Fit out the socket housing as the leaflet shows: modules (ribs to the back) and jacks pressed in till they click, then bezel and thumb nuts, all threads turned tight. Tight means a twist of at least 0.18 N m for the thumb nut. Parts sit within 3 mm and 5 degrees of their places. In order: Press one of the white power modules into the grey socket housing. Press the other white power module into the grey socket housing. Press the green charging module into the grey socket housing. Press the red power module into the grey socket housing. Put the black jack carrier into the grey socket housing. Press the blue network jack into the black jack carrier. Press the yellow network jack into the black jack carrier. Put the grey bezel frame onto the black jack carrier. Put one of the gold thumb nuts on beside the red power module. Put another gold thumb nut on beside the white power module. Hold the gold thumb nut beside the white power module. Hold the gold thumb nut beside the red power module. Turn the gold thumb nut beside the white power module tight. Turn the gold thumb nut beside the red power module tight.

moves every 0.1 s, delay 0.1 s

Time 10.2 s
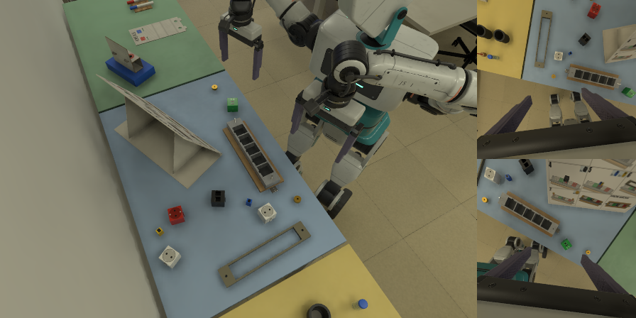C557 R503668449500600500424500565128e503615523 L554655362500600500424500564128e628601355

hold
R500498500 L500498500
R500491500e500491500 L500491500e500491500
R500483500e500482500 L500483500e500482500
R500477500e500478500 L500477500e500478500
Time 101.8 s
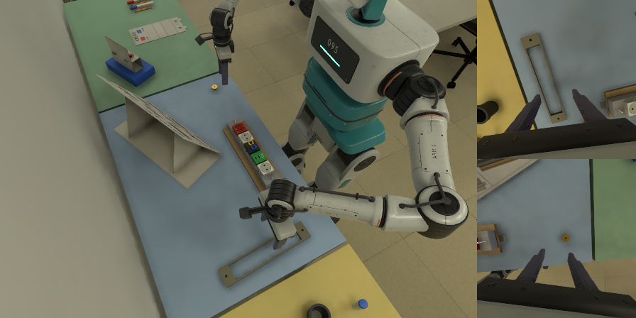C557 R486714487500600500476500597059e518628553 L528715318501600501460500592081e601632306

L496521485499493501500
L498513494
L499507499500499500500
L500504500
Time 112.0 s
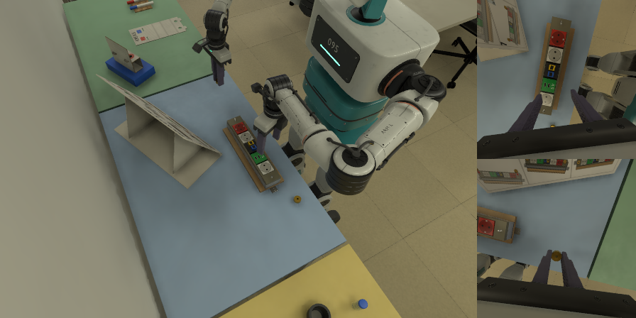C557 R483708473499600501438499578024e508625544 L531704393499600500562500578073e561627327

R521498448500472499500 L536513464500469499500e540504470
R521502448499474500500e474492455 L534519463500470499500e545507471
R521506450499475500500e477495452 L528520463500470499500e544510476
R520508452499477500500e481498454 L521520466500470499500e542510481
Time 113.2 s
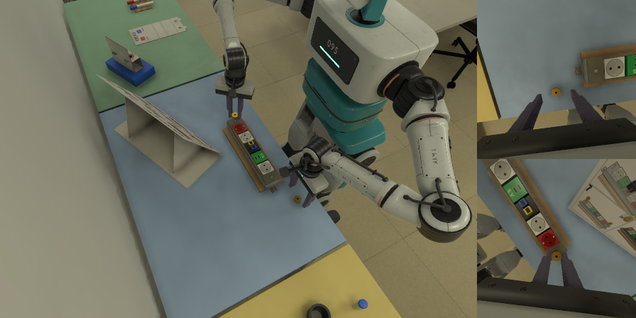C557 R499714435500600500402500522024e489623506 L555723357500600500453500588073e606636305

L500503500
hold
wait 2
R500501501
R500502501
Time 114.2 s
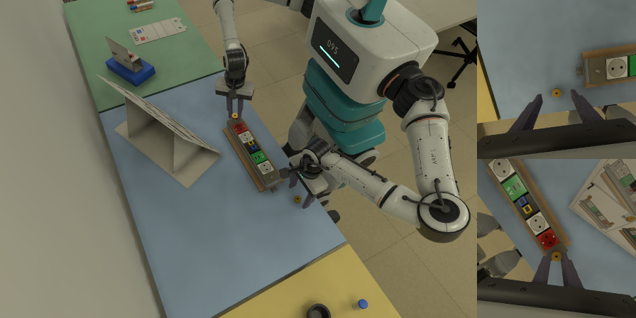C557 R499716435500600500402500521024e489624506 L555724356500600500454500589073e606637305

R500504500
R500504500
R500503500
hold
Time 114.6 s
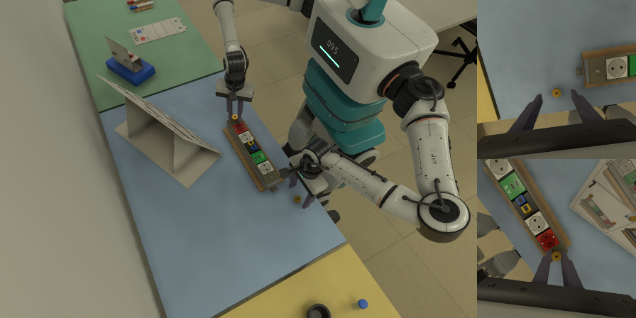C557 R499718435500600500402500521024e489625505 L555724356500600500454500589073e606637305

hold
hold
R500500500
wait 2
L500505500500499500474
L500511500
L500515500
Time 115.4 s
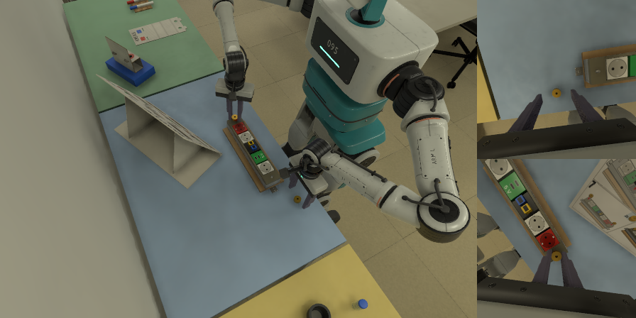C557 R499718435500600500402500521024e489625505 L555725356500600500453500588073e606637305

L500516500e497502500
L501512500
L500507500
hold
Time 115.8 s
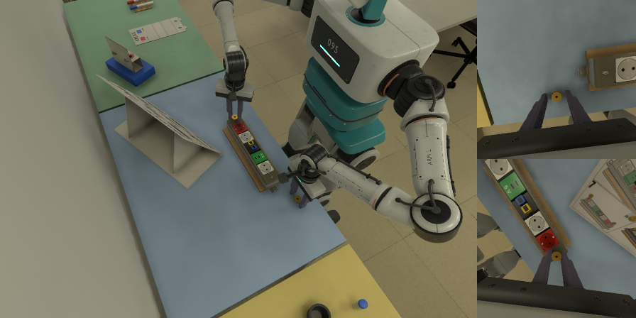C557 R499718435500600500402500521024e489625505 L555731356501600500453501588047e604639306

hold
hold
L500500500500500501460
L500500500500500501460
L500500500500500500460
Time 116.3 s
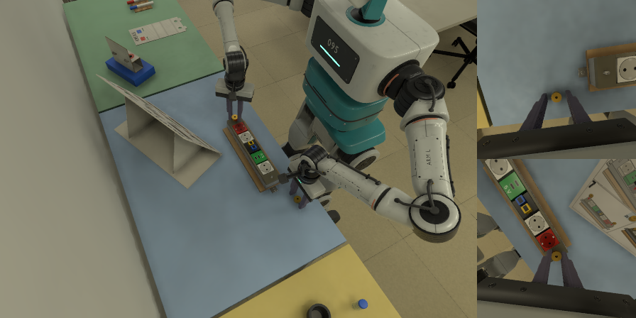C557 R499718435500600500402500521024e489625505 L555732356500600500453500588047e604639306

hold
L500500500500500500463
hold
L500496500
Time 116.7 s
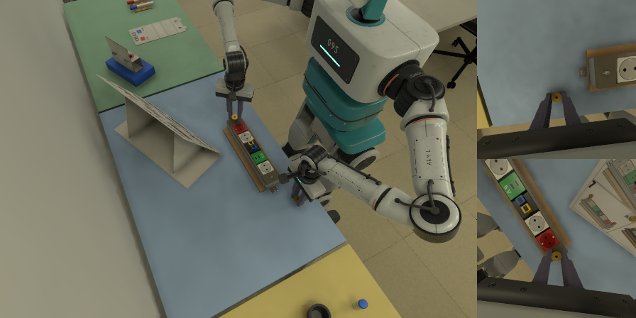C557 R499718435500600500402500521024e489625505 L555732356500600500453500588024e605639306

L500489500
L499479500500495500500
L499469501500487500500
L497468503501479500500
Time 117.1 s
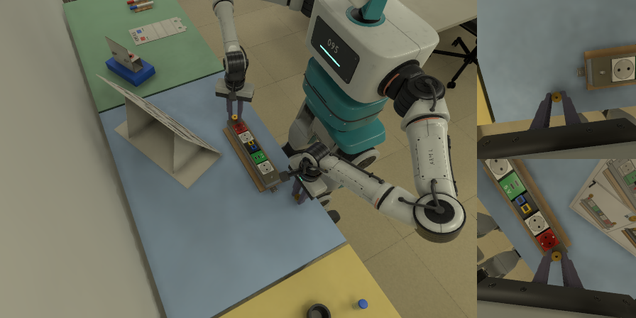C557 R499718435500600500402500521024e489625505 L555727356499600500450500587024e606637305

L495473503501473499500
L492476505500470499500
L488475508500469500500e485489502
L483474512500469500500
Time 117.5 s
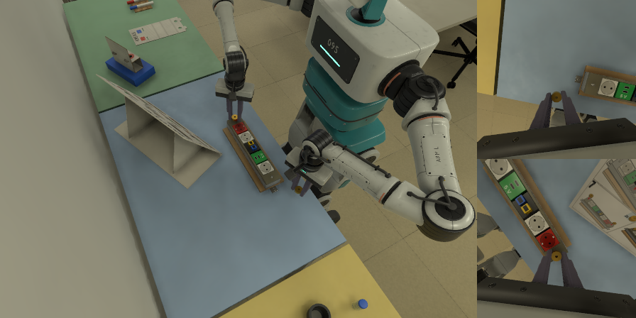C557 R499718435500600500402500521024e489625505 L553714358500600500421500561024e605634305

L478475516500469500500
L473483520500469500500
L470493521500469500500
L471505520501472500500
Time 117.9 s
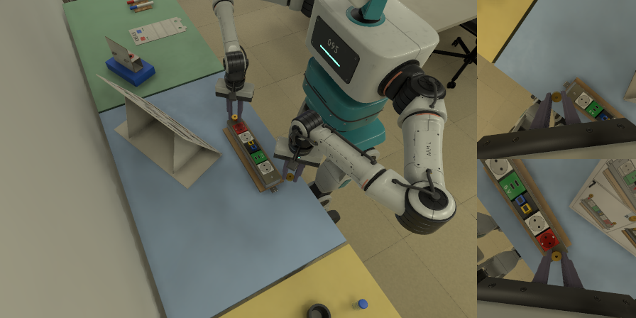C557 R499718435500600500402500521024e489625505 L543704365500600500402500518024e592629308

L476517517501477501500
L484522511500485501500
L493520505500494501500e493506503
L499514501
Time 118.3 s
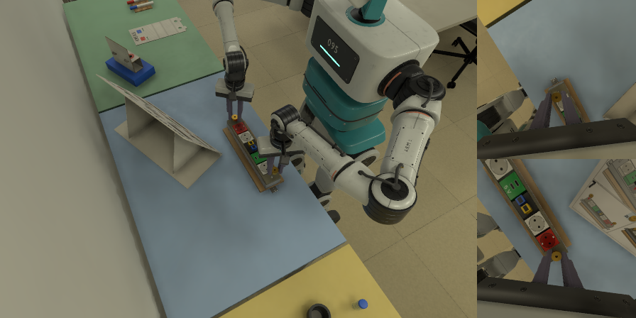C557 R499718435500600500402500521024e489625505 L533710372501600500401501484024e579633314

L500507500
L500503500
hold
hold
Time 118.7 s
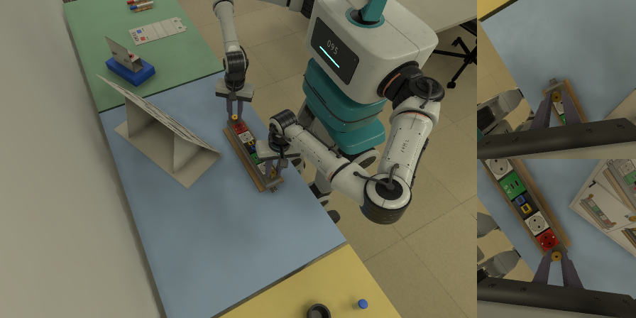C557 R499718435500600500402500521024e489625505 L533714372500600500401500483024e579634314

hold
L500501500
L500502500
L500504500
L500505500
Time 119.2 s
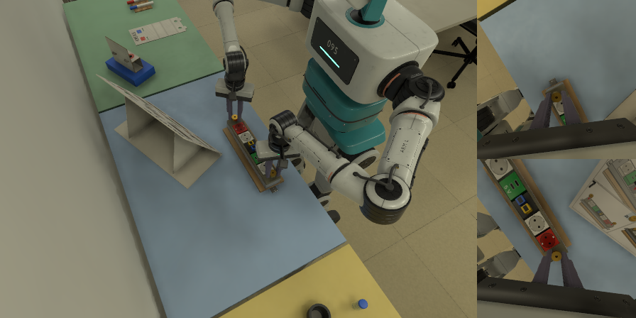C557 R499718435500600500402500521024e489625505 L533715372500600500401500483024e579634314

L500505500
L500505500
L500505500
L500505500
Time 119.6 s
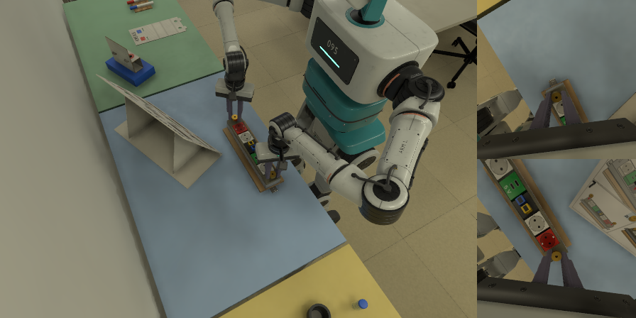C557 R499718435500600500402500521024e489625505 L533717372500600500401500483024e579636314

L500504500
L500503500
hold
L500502500
L500501500
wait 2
R501500500500514500500 L500501500500513500500
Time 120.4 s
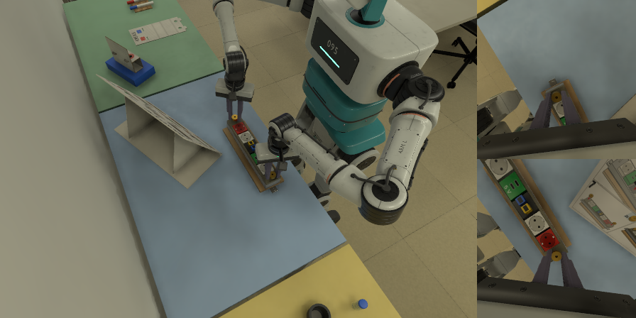C557 R499718435500600500402500521024e489625505 L533718372500600500401500483024e578636314

R501500500500530500500 L500501500500529500500
R501500500500542499500e500500500 L500501500500542500500e500496500
R501500500500550499500 L500501500500550500500
R501500500500554500500 L500501500500554500500
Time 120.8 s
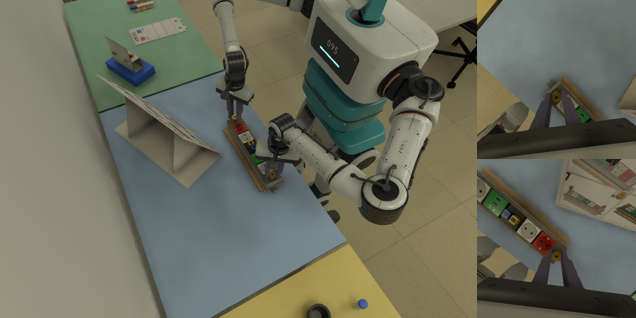C557 R499718435500600500418500557024e489626506 L533718372500600500402500521024e578635314

R502500500500555499500 L499501500500555500500e499496500
R502500499500554499500 L499501500500554500500
R502500499500554499500e500499501 L499501500500554500500e498495501
R502500499499555499500 L499501500500555500500
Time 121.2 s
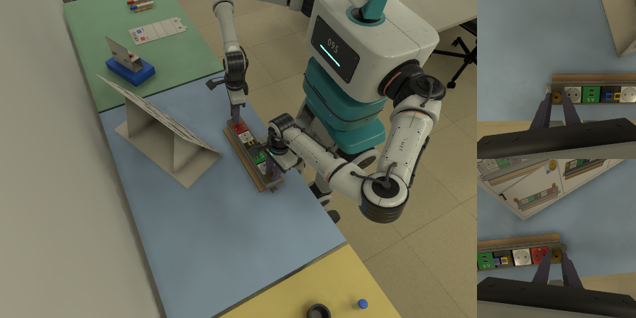C557 R499718435500600501486499599024e489627506 L533718372500600500449500586024e578634314

R502500499500555499500 L499501500500555501500
R502500499500554499500 L499501500500554501500e498494501
R502500498499554499500 L499501500500554500500
R502500498499555499500e500500501 L499501500500554500500
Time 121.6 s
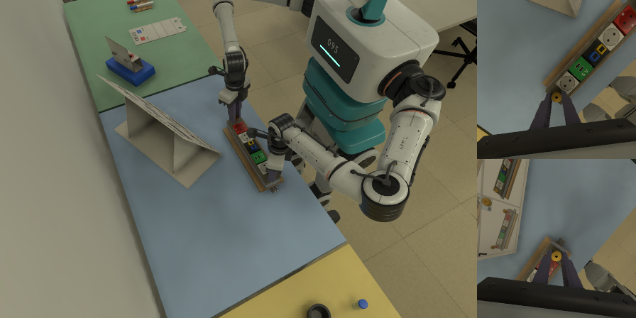C557 R499718435500600500564500577024e489628506 L533718372500600500530500595024e577632315

R502500498500555499500 L499501500500555501500
R502500498500554499500 L499501500500555501500
R502500498499554500500 L499501500500554500500
R502500497499554500500 L499501500500554500500
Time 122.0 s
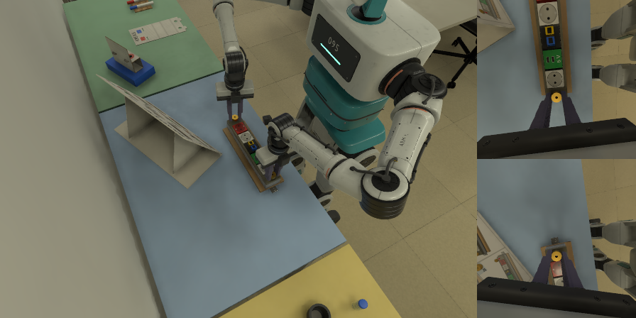C557 R499718435500600500600500504024e489628506 L533718372500600500591500542024e577630315

R501500497499555499500 L499501500500555501500
R501500497499555499500e500500499 L499501500500555501500e499495502
R501500497499554500500 L499501500500554500500
R501500498499554500500 L499502500500554500500
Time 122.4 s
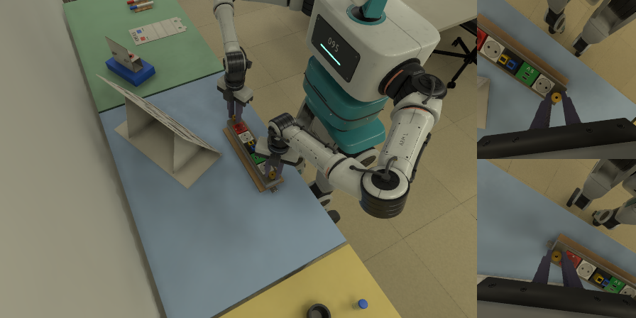C557 R499718435500600500570500429024e489630507 L533718372500600500592500461024e576628315

R501500498499555499500 L499502500500555501500
R500500498499555499500e500502500 L499502500500555501500e499495501
R500500498499554499500 L499502500500554500500
R500500498499554500500 L499502500500554500500
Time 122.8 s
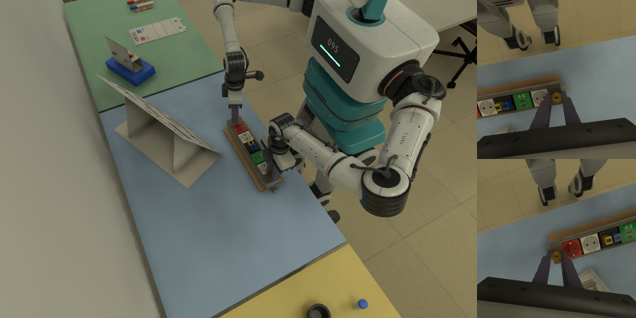C557 R499718435500600500494500400024e489631507 L533718372500600499534500406024e576627315

R500500498500553500500 L499502500500553500500
R500500499500546500500e499500500 L500502500500546500500
R500500499499535500500 L500502500500535500500e499496501
R500500499499519500500 L500501500500519500500
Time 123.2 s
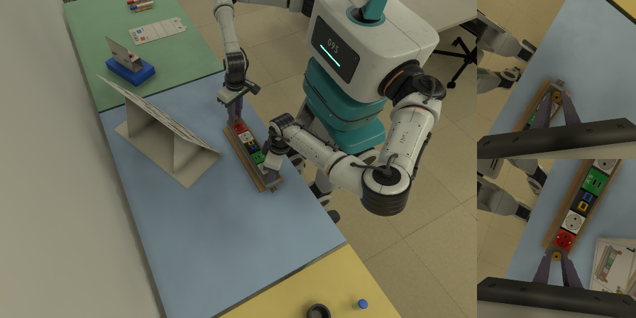C557 R499718435500600500426500433023e489632507 L533718372500600500458500409024e576627315

R500500499500506500500 L500501500500506500500
R500500499500501500500
L500501500500500500500
L500500500
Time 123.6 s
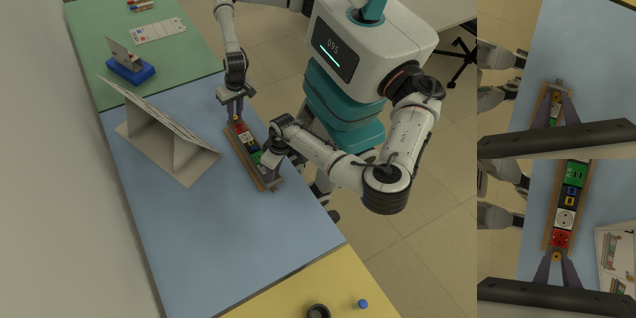C557 R499718435500600500416500446023e489632507 L533718372500600500443500418024e576625316

hold
hold
hold
R500500499500500500511 L500500500500500500510
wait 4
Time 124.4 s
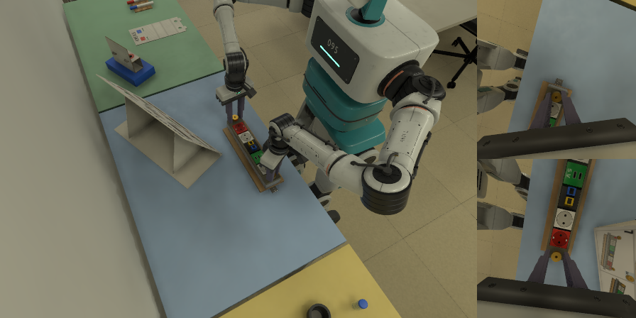C557 R499718435500600500416500446034e489632507 L533718372500600500443500418024e576625316

hold
R499501501500499500500 L500500500500499500500
R499501500500489500500 L499501500500489500500
R500500500500475500500 L499501500500475500500
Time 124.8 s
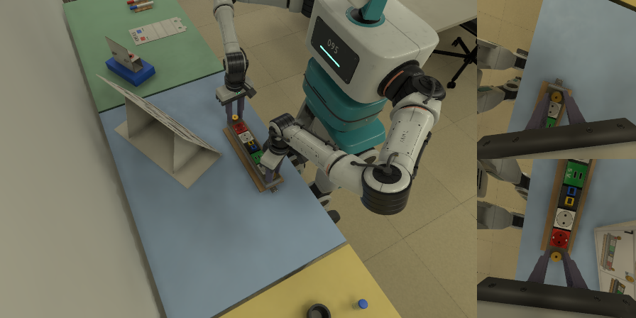C557 R499718435500600500417500444034e489632507 L533718372500600500445500416034e576625316

R500500499500461500500 L500501500500461500500
R500500499499451500500 L500501500500451500500e500503500
R500500500499447500500e500496500 L500501500500447500500
R500500500500446500500 L500500500500446500500
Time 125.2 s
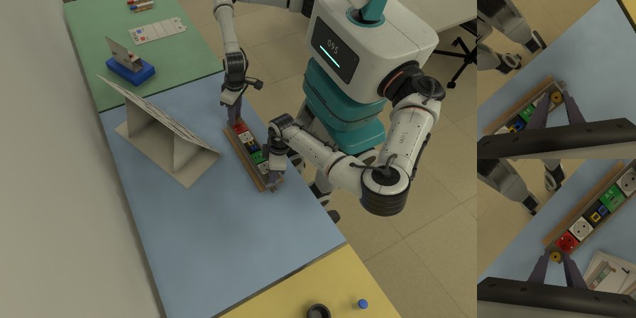C557 R499718435500600499466499406034e489632507 L532718372500600500505500400034e576627316

R500500500500445501500 L500500500500445500500
R501500500500445501500 L499500500500445500500
R501499500500446500500e500494499 L499500500500446501500e500500500
R500500500500446500500 L500500500500446500500
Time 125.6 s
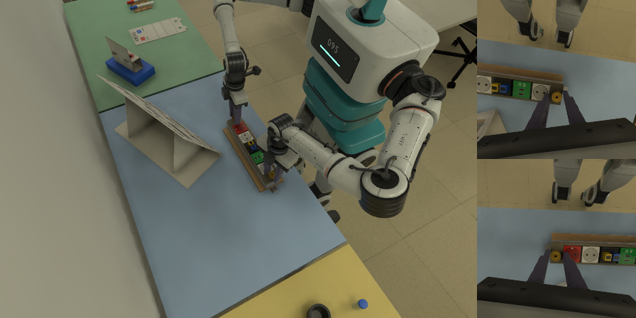C557 R499718435500600500547500412034e489631507 L532718372500600500578500437034e576628315

R500500499500446500500 L500500500500445500500
R501501500500445500500 L500500500500445500500
R500500500500445500500e500499501 L500500500500446500500e501502499
R500500501500446500500e500495500 L501500500500446500500
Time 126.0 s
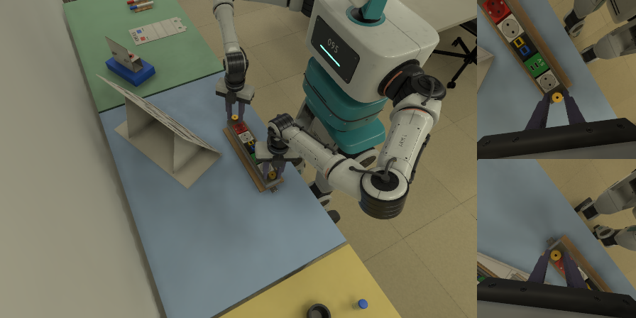C557 R499718435500600500597500475034e489629506 L532718372500600500599500515034e576630315

R500500501500446500500 L500500500500446500500
R501500500500445500500 L500500500501445500500
R500500500500445500500 L500500500500445500500e500502499
R500500500500446500500 L500500500500446500500
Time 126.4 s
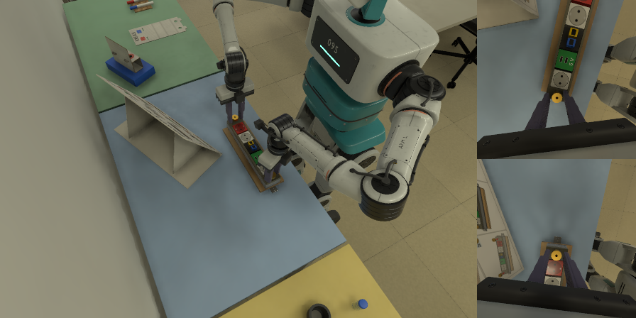C557 R499718435500600500583500555034e489628506 L532718372500600500555500583034e577631315

R500500500500446500500e500496498 L500500500500446500500
R500500500500445500500 L500500500501445500500e502503499
R500499500500445500500 L501500500501445500500
R499500501500446500500 L500500500500446500500
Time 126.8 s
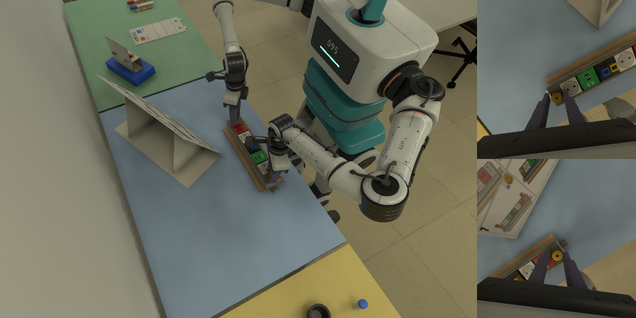C557 R499718435500600500515500599034e489627505 L532718372500600500476500597034e577633315

R500501501500446500500 L500501500500446500500e500502500
R500500500500446500500 L500500500500446500500
R500500500500446500500e500496498 L500500500500446500500
R499500500500446500500 L500500500501446500500
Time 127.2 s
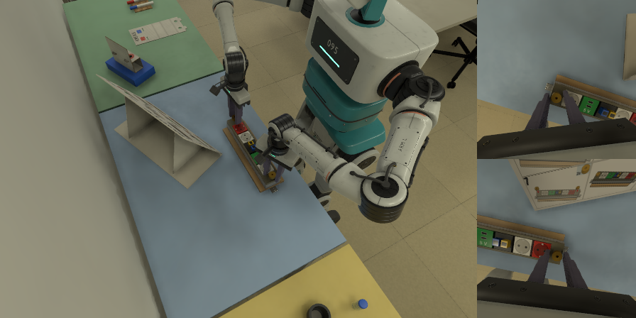C557 R499718435501600500438500578034e489626505 L532718372500600500412500548034e578634314

R499500500500453501500 L500500500501453500500
R500500499500462501500 L500500500500462500500
R501500500500477500500 L500500500500477500500
R500500500
